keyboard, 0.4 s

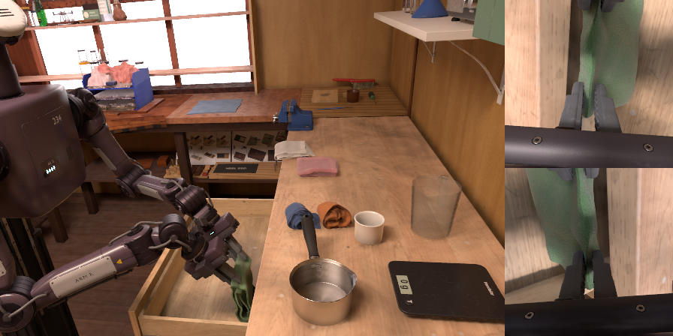R -93 649 744, 62 78 4, 78 -61 -12, 8. L -81 650 834, 58 78 -22, -78 61 11, 11. Base. Camera 1514, -3 42 91, 100 7 0

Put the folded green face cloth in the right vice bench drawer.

R> a23 f12 w2 j1 x2 L> a23 f12 w3 j1 x4
